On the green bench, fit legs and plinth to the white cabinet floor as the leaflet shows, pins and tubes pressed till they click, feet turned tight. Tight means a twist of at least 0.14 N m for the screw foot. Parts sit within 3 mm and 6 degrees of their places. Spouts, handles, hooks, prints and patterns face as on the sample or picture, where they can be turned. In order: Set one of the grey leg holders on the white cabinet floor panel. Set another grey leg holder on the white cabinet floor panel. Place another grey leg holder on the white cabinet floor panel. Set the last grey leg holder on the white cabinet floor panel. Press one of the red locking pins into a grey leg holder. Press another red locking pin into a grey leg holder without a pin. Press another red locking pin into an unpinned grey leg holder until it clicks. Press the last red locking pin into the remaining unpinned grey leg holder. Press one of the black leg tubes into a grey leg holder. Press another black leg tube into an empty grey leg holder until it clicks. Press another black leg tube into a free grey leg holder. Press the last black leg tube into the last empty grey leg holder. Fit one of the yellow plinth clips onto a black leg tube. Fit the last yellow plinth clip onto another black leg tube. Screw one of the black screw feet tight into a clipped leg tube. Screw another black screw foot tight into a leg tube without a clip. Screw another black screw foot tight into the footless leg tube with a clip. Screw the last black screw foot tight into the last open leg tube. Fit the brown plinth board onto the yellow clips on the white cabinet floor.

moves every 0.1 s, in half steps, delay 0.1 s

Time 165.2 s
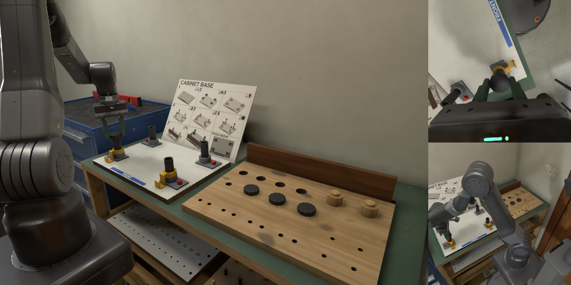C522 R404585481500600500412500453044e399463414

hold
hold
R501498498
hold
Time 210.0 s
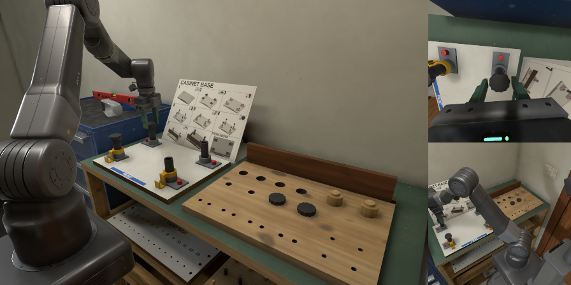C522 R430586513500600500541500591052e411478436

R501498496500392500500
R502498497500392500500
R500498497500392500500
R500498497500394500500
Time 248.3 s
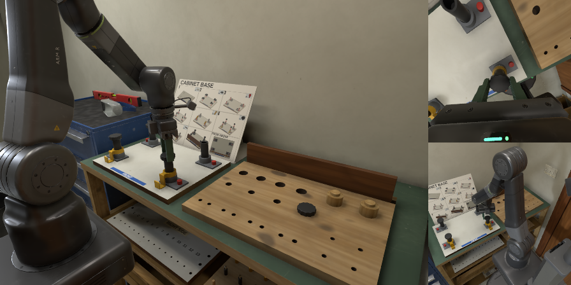C522 R461586433500600500542500409044e422454392

R498500499502608501500
R498500499502608501500
R500500500500610500500
R500500500500610500500
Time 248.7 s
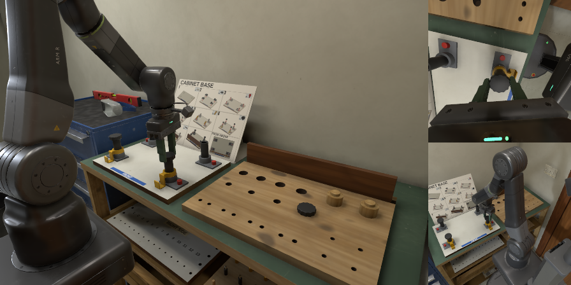C522 R461586433500600500452500412044e422454391

R498500499500610500500
R500500497500602500500
R500500497499564502500
R498500499499526502500
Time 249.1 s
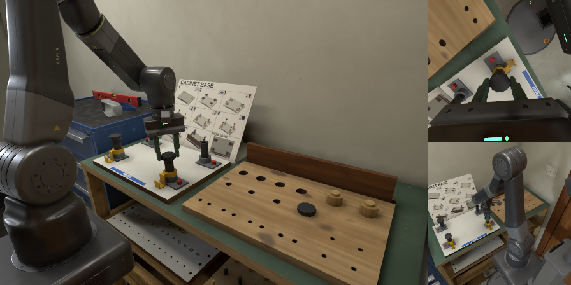C522 R461587433500600500404501473045e422455392

R498500499
hold
R498500499500502500509
hold
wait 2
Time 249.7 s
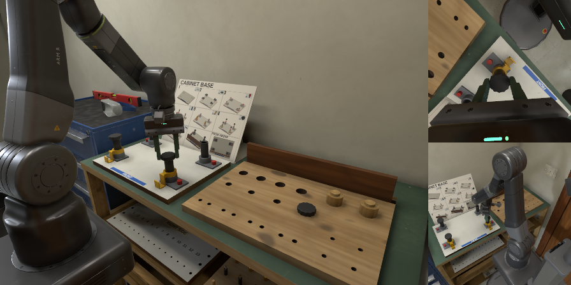C522 R461587433500600500401500484044e422455392

hold
hold
R500496497
R500480497
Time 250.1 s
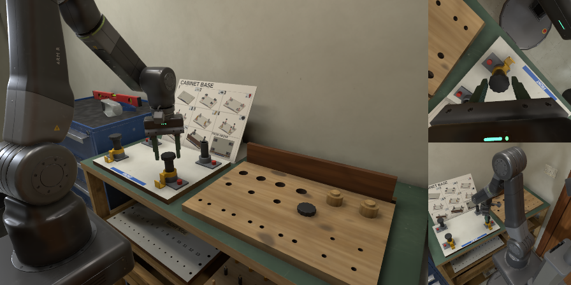C522 R461587433500600500401500484053e422455392

R505464496500494500506
R534458483500474500500
R569462466500452500500
R591484455500438500500
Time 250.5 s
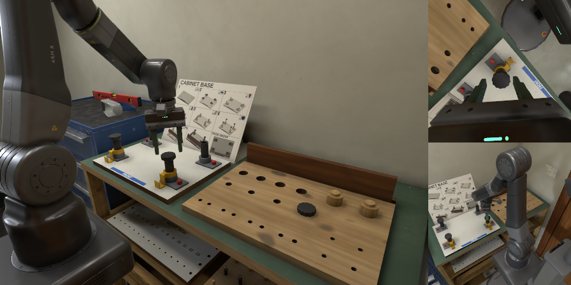C522 R462581432500600500402500479059e420453387

R601508452500428500500
R605522450500424500500
R606524448500424500500
R604522447500426497500
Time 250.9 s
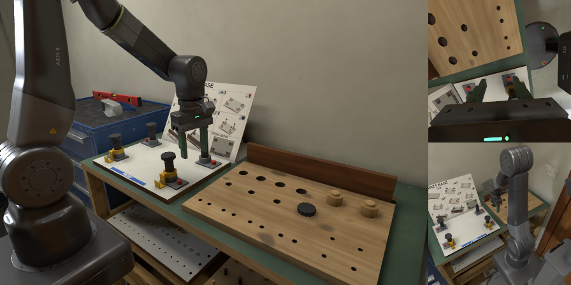C522 R485580421499600500428500430059e430455387

R604522447500426497500
R604524447500424497500
R606524448498424499500
R605524450498424499500
